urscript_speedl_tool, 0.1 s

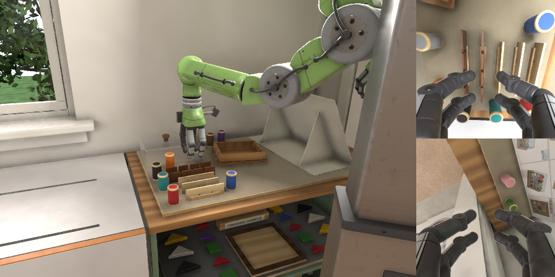R 634 241 1162, -13 95 27, -99 -14 1, 24, tips 18 -20 147, 18 20 147, -18 20 147, -18 -20 147. L -47 373 878, 0 100 1, 37 1 -93, 28, tips 18 22 147, 18 -22 146, -18 -22 146, -18 22 146. Base. Camera 494, 0 35 94, 100 -1 0

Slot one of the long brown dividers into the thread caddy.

speedl(in_tool([-0.012, 0.002, 0.014, 0.00, 0.00, 0.00]), a=5) # right
rq_move(208) # right
set_thumb([0.000, 0.000, 0.000]) # right
set_index([0.000, 0.000, 0.000]) # right
set_middle([0.000, 0.000, 0.000]) # right
set_ring([0.000, 0.000, 0.000]) # right
speedl(in_tool([0.003, -0.014, 0.007, 0.00, 0.00, 0.00]), a=5) # left
rq_move(198) # left
set_thumb([0.000, 0.000, 0.000]) # left
set_index([0.000, 0.000, 0.000]) # left
set_middle([0.000, 0.000, 0.000]) # left
set_ring([0.000, 0.000, 0.000]) # left
set_base([0.000, 0.000, 0.00])
